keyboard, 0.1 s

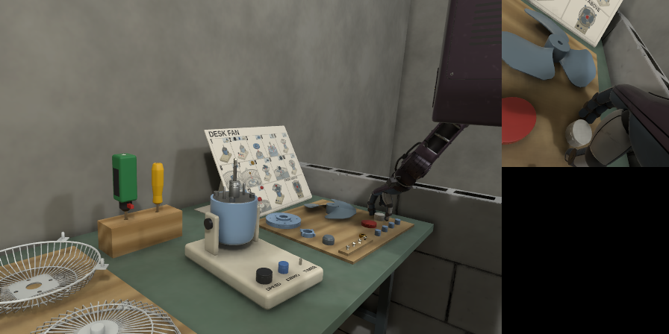R 418 338 1020, 0 100 0, -40 0 92, 43, tips 12 12 104, 20 67 106, 5 67 106, -9 34 55, -18 33 50. Base. Camera 363, 1 20 98, 100 -4 0

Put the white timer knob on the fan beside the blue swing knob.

> x14 thumb 0 12 1 index 0 -13 0 middle 0 -12 0
